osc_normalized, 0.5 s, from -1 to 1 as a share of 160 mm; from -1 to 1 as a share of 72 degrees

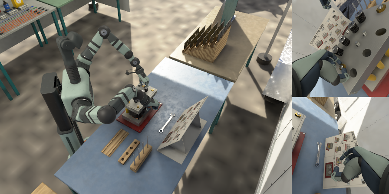R 501 -195 282, -1 1 -100, 99 10 -1, 15, tips 14 20 91, 15 58 92, 6 37 62, -9 33 55. L 502 103 196, 1 -1 -100, -57 82 -1, 8, tips 16 -23 91, 15 -51 91, 6 -37 54, -8 -34 49. Base. Camera 285 -1114 1428, 12 66 -74, 98 -20 -1

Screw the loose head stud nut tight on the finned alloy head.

[0.002, 0.000, -0.001, 0.000, 0.000, 0.000, 0.64, 0.000, 0.000, 0.000, 0.000, 0.000, 0.000, 0.000, 0.000, 0.000, 0.000, 0.000, 0.000, 0.003, -0.001, 0.003, 0.005, 0.004, 0.165, 0.71, -0.006, 0.017, -0.005, 0.000, -0.012, 0.000, 0.000, 0.000, 0.000, 0.000, 0.000, 0.000, 0.000, 0.000, 0.000]
